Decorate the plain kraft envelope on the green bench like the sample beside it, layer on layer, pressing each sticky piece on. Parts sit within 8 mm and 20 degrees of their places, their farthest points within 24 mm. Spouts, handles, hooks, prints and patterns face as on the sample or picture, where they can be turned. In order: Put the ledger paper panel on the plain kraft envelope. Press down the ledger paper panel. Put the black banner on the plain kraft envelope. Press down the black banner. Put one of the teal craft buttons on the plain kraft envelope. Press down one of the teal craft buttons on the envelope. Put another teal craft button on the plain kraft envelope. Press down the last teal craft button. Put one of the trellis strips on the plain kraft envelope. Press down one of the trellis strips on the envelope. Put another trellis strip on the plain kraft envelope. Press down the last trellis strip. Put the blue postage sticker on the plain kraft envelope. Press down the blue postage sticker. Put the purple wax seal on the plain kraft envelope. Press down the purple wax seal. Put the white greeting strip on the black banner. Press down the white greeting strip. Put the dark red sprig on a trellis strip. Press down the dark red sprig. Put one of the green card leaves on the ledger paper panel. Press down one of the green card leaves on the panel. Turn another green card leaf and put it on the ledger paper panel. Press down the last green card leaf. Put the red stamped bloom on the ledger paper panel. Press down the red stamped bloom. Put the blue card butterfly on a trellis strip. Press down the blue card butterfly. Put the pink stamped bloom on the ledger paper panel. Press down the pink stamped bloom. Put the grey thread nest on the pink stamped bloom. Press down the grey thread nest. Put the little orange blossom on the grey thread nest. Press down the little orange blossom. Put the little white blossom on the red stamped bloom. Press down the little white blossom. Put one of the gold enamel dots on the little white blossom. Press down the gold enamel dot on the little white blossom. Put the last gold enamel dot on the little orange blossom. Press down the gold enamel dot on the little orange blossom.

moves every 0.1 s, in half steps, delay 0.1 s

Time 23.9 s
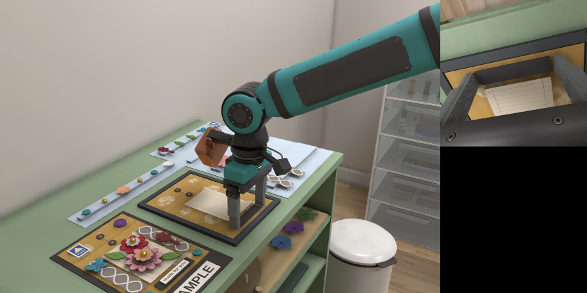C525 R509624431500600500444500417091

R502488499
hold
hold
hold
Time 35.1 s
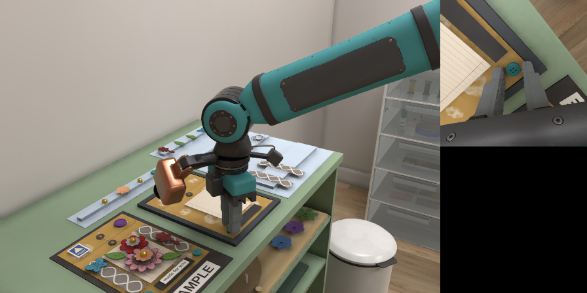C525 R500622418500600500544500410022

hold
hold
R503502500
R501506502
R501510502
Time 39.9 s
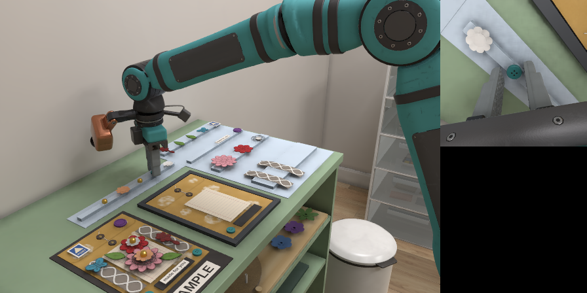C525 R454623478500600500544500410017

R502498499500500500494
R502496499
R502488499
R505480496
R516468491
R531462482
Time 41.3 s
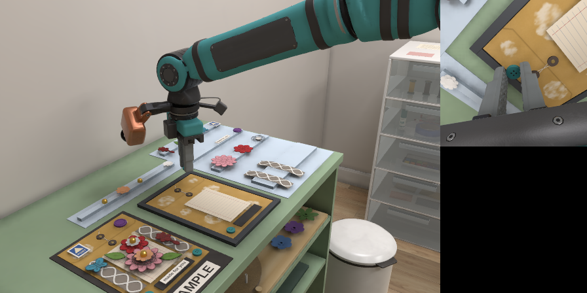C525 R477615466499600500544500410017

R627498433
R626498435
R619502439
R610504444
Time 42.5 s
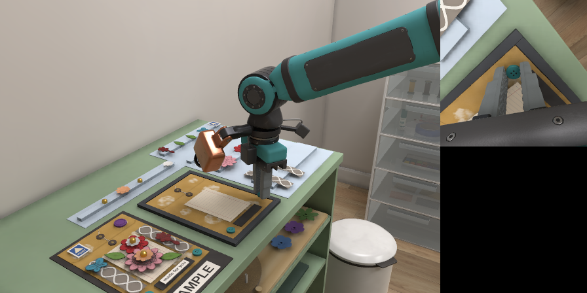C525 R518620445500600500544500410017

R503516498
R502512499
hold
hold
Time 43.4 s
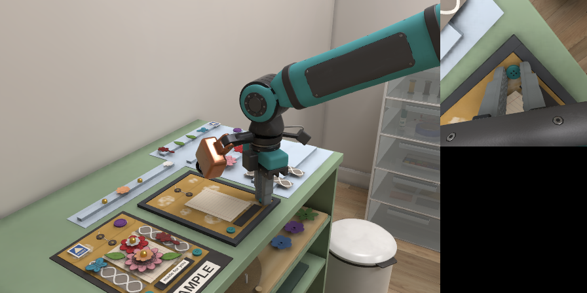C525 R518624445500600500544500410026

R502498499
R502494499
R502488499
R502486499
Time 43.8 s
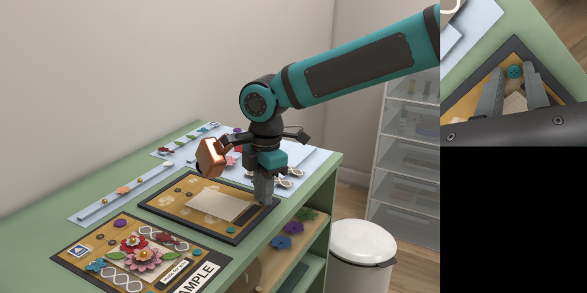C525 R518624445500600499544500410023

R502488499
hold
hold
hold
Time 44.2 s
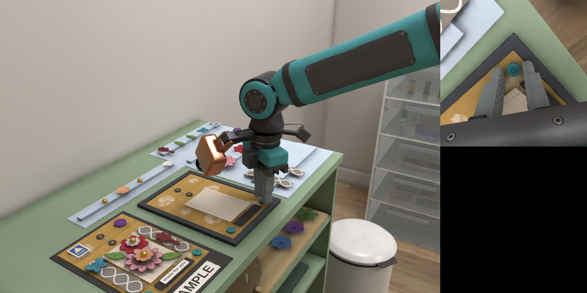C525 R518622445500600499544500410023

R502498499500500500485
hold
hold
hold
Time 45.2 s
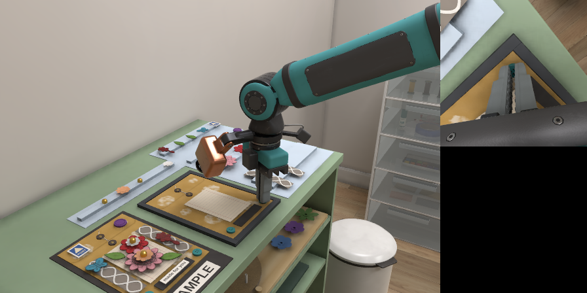C525 R518623445500600499544499410005

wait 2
R502486499
R501468502500502500500
R504454509501512502500
R509448518501526502500
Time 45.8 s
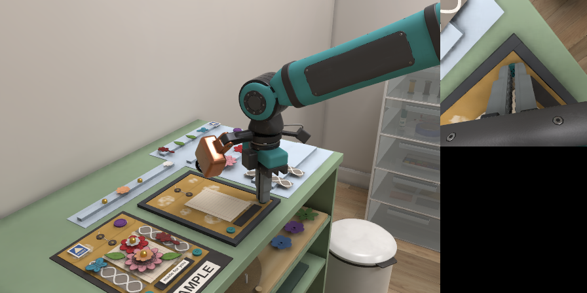C525 R518622445500600499543499410006

R516458535500538500500
R522468553500546500500
R527480570500550500500
R531486582500552500500
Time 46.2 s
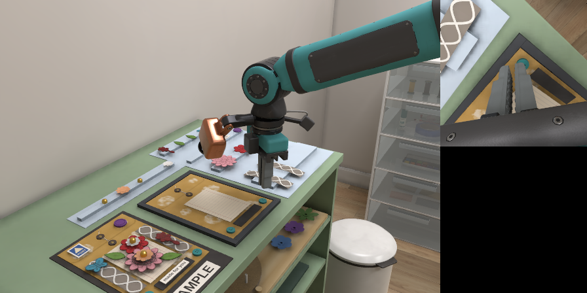C525 R520615449500600500529500404006

R533492588502552499500
R535494591502552499500
R535498591502552499500
R535502591502552499500
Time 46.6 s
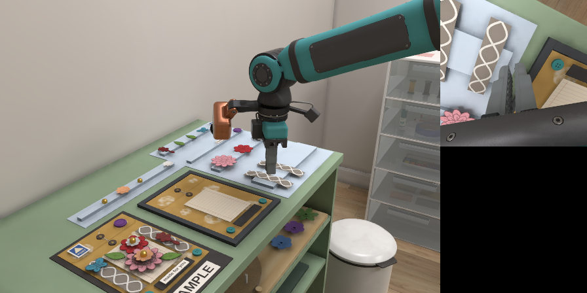C525 R524614462500600499501499400006

R533504585502552499500
R530504577502552499500
R525508564500552500500
R520508550500552500500
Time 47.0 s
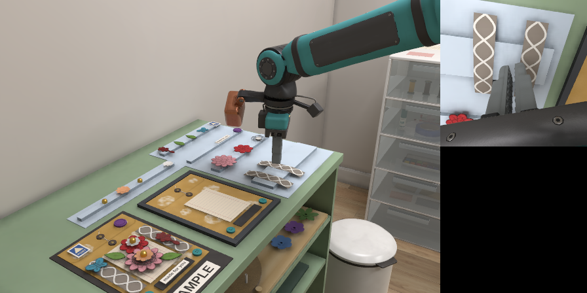C525 R529614475500600499474499403006

R515508534502548499500
R511506522502542499500
R506504511502528499500
hold
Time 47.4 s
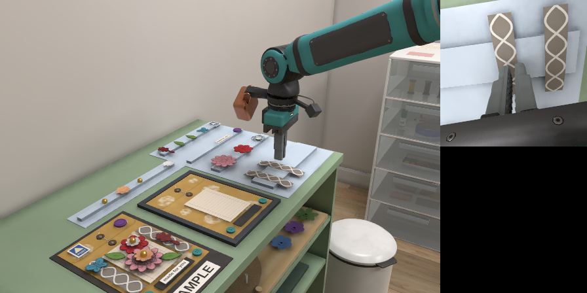C525 R532616482500600499450499413006

hold
hold
hold
hold
hold
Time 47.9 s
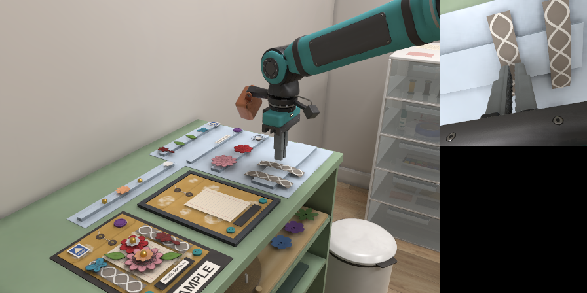C525 R532616483500600500444500417006

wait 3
R502508499501496502533
R504518502501490502500
R504528502500490500500
R504532502500490500500
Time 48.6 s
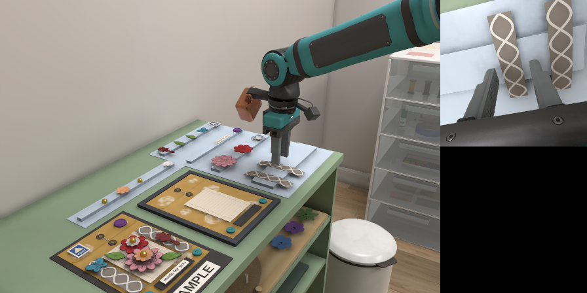C525 R532618483500600500446500416039

R503528500
R503520498
R502512499
hold
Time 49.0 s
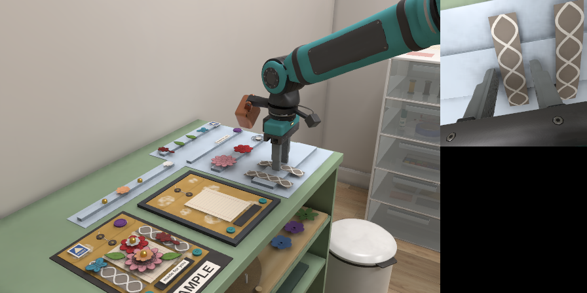C525 R532622483500600500449500414039

hold
hold
hold
R502498499500500500485
hold
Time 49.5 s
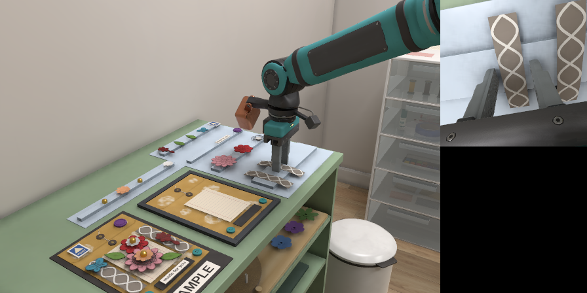C525 R532623483500600500449500414038

hold
hold
R499492496
R499482496500498500492
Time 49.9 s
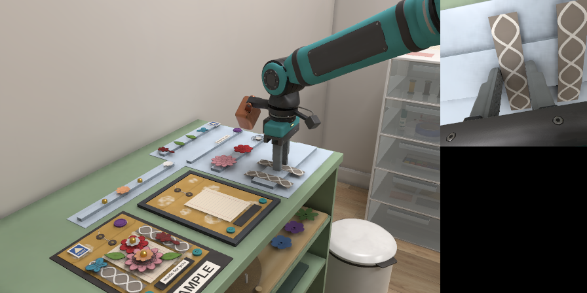C525 R532623483500600500449500414028

R493470490500500500500
R483458480
R464454465500502500500
R445454446500502500504
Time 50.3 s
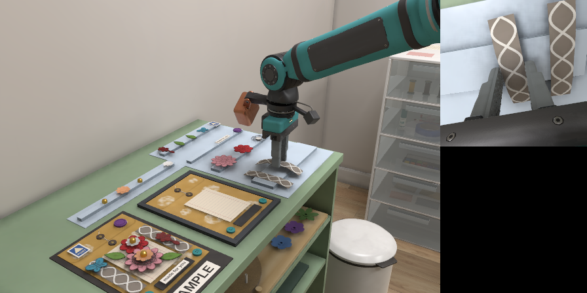C525 R531619482500600500449500414028

R426460430500504500500
R409470418
R403482410498504501500
R405494411
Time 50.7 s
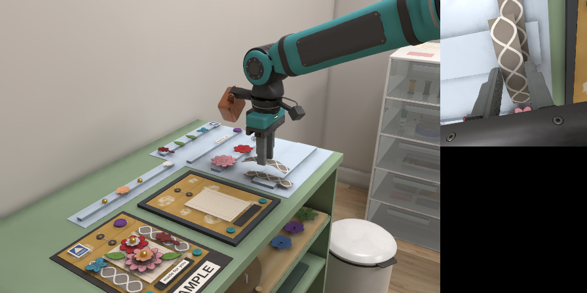C525 R520614472501600500448501415028

R413504420500504503500
R426512430
R441520444500504503500
R456526458498504501500
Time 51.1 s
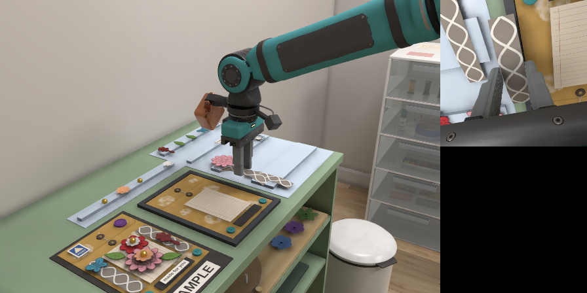C525 R507614460500600500446500416028

R470528470500504500500
R481524481500504500500
R489518488
hold
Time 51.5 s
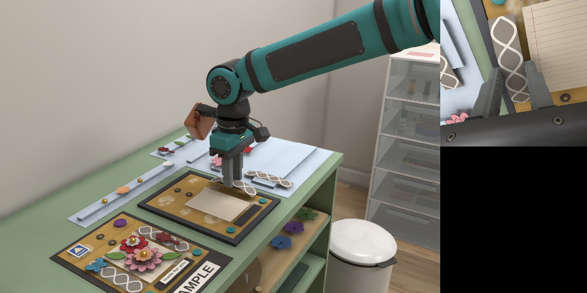C525 R502619456500600500444500417028

hold
hold
hold
R502506499
R502512499
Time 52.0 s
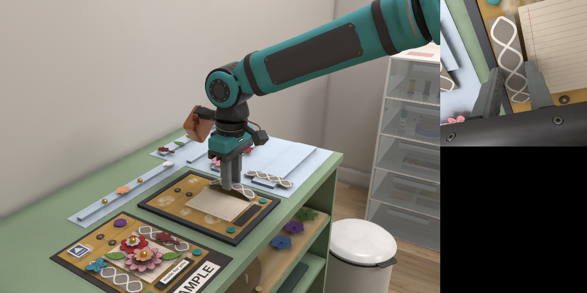C525 R501620455500600500444500417028

R502516499
R502516499
R502512499
hold
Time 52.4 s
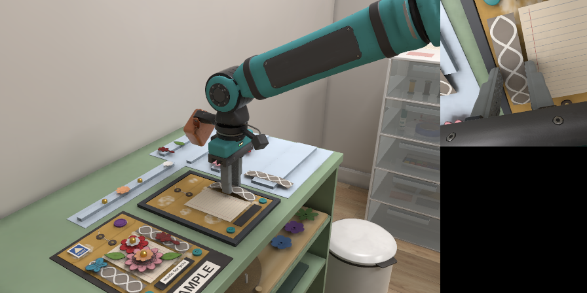C525 R501622455500600500444500417028

hold
R500500500
hold
hold
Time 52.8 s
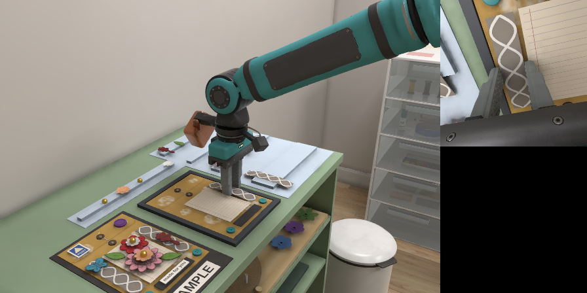C525 R501623455500600500444500417028

R502498499
R502498499500500500510
R502498499500500500506
hold
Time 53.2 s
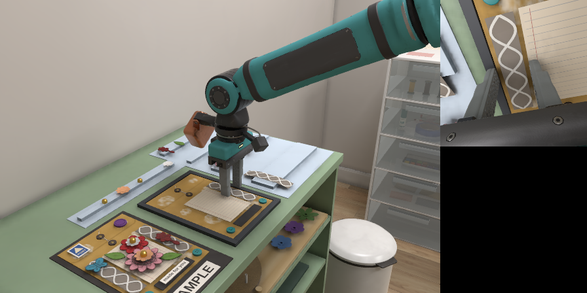C525 R501623455500600500444500417038

R502494499
R502492499
hold
R502494499
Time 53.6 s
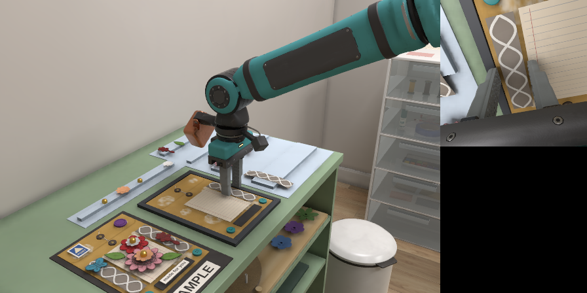C525 R501623455500600500444500417034

hold
hold
R502496499500500500474
hold
hold
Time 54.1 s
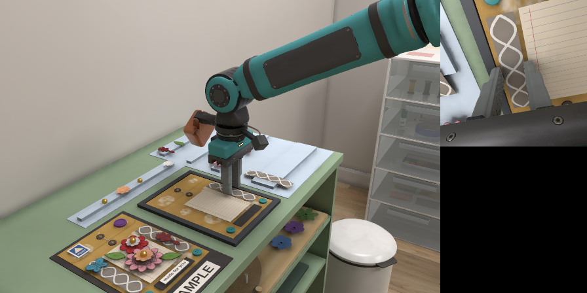C525 R501622455500600500444500417015

hold
R502502499
R502506499
R502510499
R500510500
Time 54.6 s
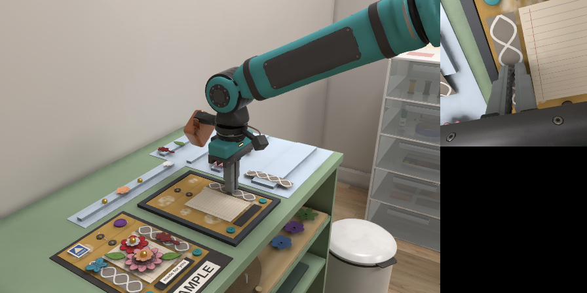C525 R501623455500600500444500417006

R500508500
hold
hold
R502484499
R503466500
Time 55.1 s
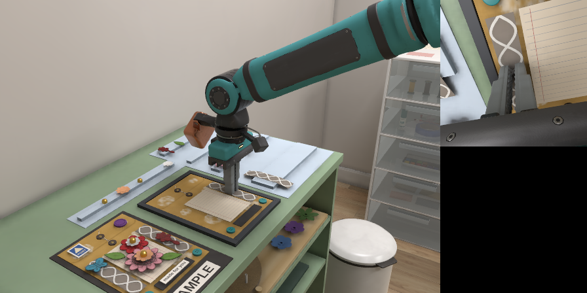C525 R501623455500600500444500417006

R512450506
R528446514
R551458529
R570470545
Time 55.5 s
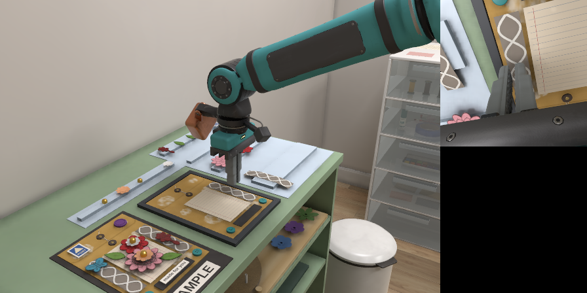C525 R503617457500600500444500417006

R584484553
R588492555
R580500548
R567506540
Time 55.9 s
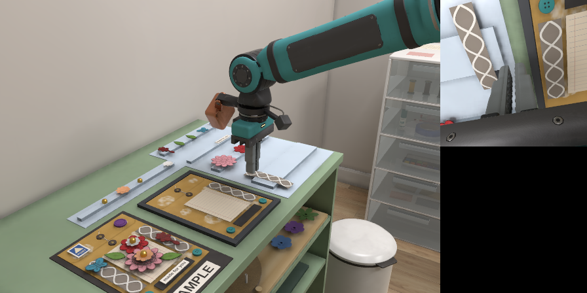C525 R515615464500600500444499417006

R549508529
R533506521
hold
R511500504
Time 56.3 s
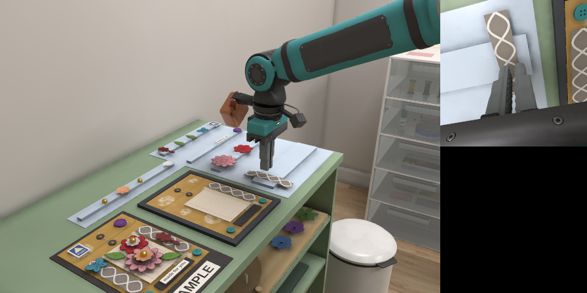C525 R522616469500600500444500417006

hold
hold
hold
hold
R502508499500500500533
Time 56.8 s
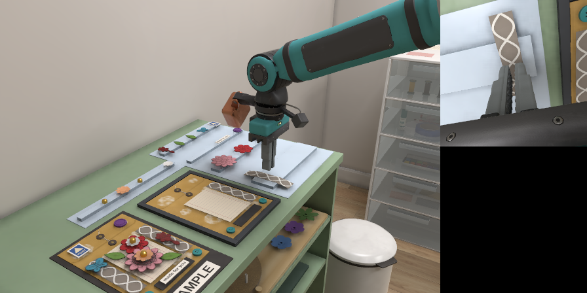C525 R523616470500600500444500417006

R503520500
R503530500
R503532500
R503528500
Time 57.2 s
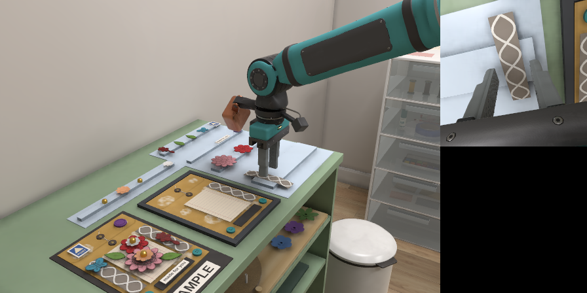C525 R523619470500600500444500417039

R502520499
R502512499
hold
hold
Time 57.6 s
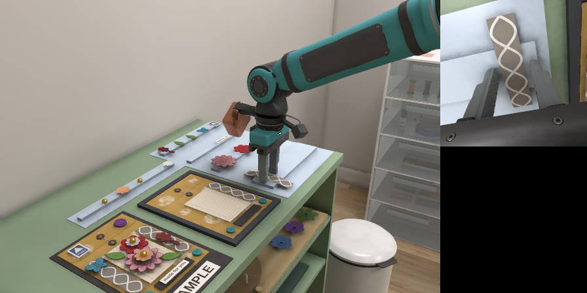C525 R523623470500600500444500417039

hold
hold
R500498500500500500485
hold
hold
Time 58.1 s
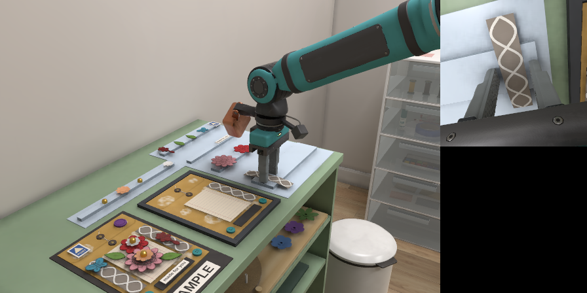C525 R524623470500600500444500417027

R502498499500500500494
R502492499
R500484497
R494470492
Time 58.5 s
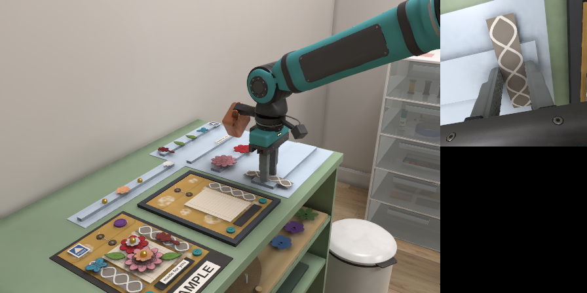C525 R523623470500600500444500417028

R482460479
R463454460
R445454439
R426460420
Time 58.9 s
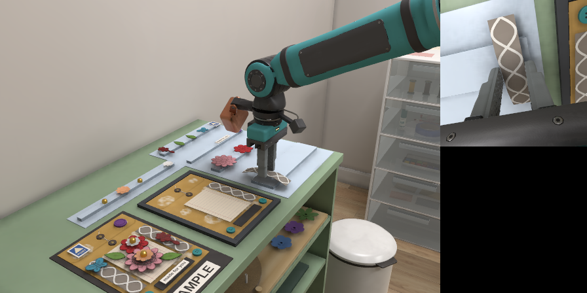C525 R521618468500600500444500417028

R411470404
R400480395
R394488390
R396496390
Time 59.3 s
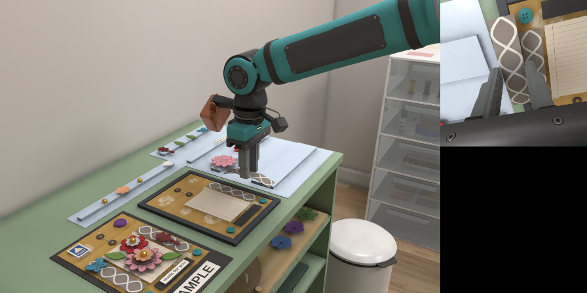C525 R509613455501600500444501417028

R403502395
R414508407
R426514420
R441522437
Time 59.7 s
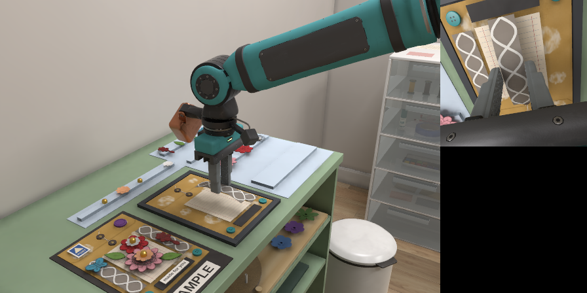C525 R494613440501600500444501417028

R456528453
R469528468
R482524479
R490518487
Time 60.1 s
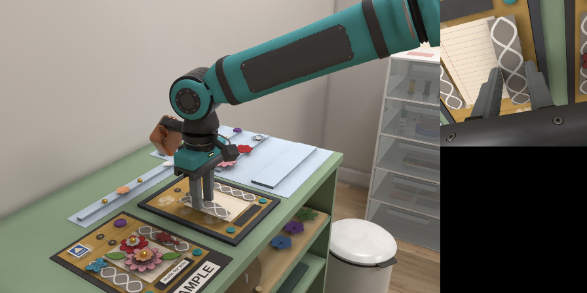C525 R485617431500600500444500417028

hold
hold
hold
hold
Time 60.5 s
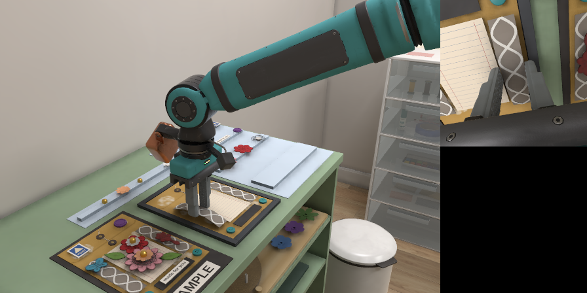C525 R484620430500600500444500417028

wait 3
R501498502
hold
hold
R503506500
R502512499
R502516499
R502516499
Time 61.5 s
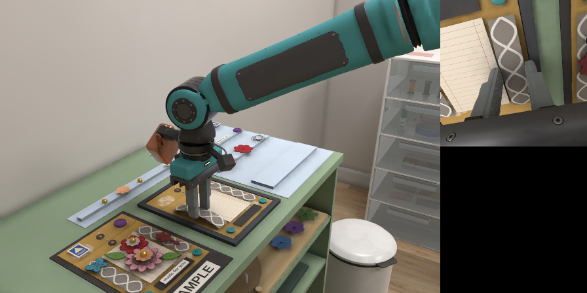C525 R484621430500600500444500417028

R502512499
hold
hold
hold
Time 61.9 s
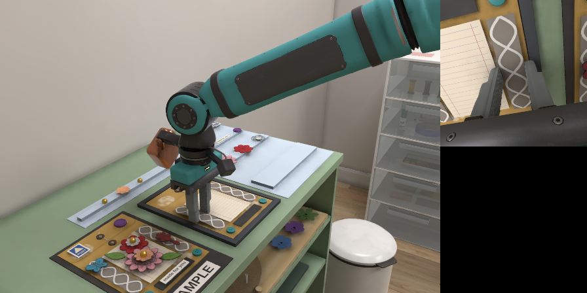C525 R484623430500600500444500417028

hold
R501500502501500502510
R501498502501500502506
hold
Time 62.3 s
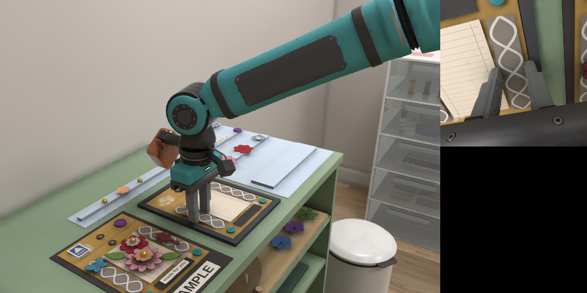C525 R484623430500600500444500417037

R502498499500500500500
R502496499
R502494499
R502490499
hold
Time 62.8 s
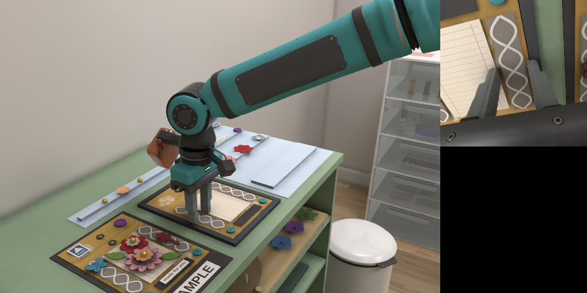C525 R484623430500600500444500417034

hold
hold
hold
R502498499500500500474
hold
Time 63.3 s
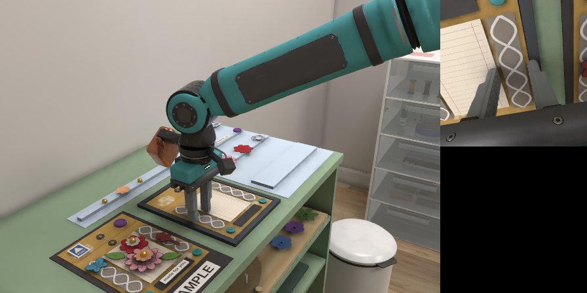C525 R484622430500600500444500417034

hold
hold
R503500500
R503506500
R501510502
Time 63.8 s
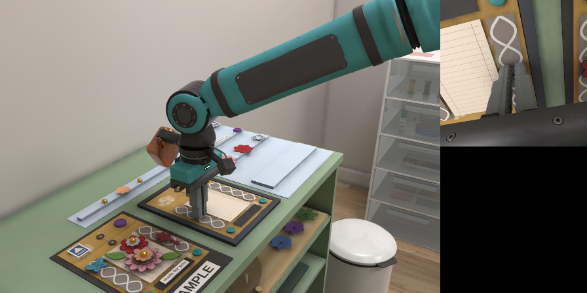C525 R484622430500600500444500417006

R500510500
R500508500
R502506499
hold
hold
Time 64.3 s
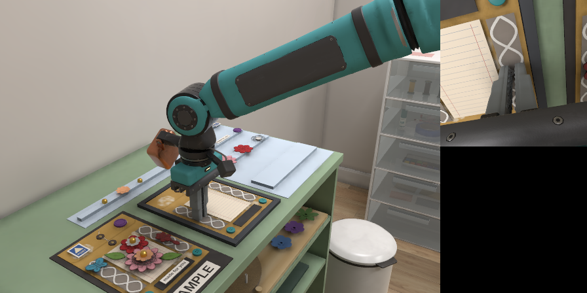C525 R484623430500600500444500417006

R502486499
R501466502500498500500
R502452513500490500500
R503446530500478500500
R504456559500468500500
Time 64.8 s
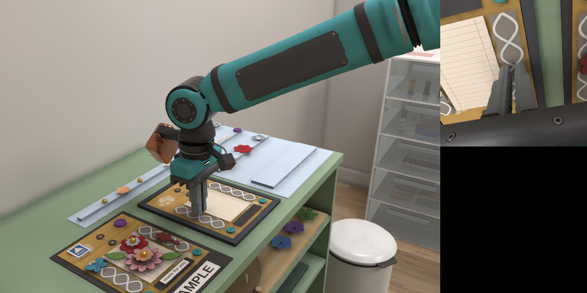C525 R484619431500600500446500416006

R505466588500462500500
R506478612500458500500
R507486631500456500500
R507492641500456500500
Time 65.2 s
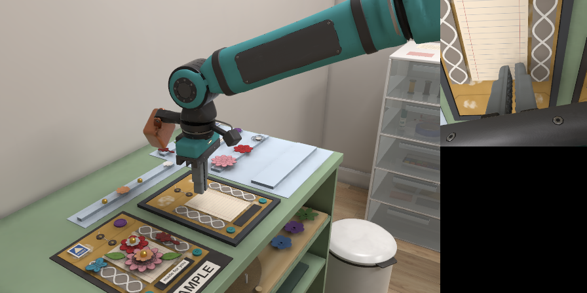C525 R485614444500600500464500407006

R507496647500456500500
R508496648501456502500
R508498648501456502500
R508498646503456500500
